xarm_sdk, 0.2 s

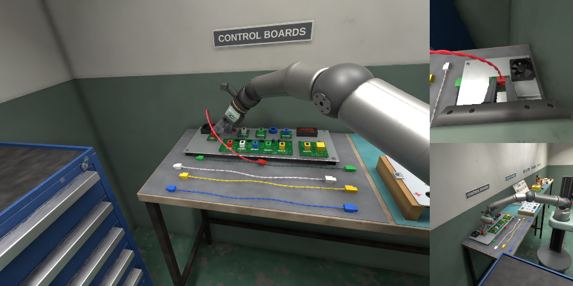R 612 -579 61, 72 1 -70, 0 -100 0, 17. Base. Camera 384 162 438, 27 -83 -49, -96 -25 -10
arm.set_servo_cartesian([612.5, -579.5, 61.4, -179.6, -45.8, -0.1])
arm.set_gripper_position(130)
base.move(0.0, 0.0, 0.0)

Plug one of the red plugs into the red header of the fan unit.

arm.set_servo_cartesian([613.3, -579.8, 59.5, -179.3, -44.9, -0.4])
arm.set_gripper_position(2)
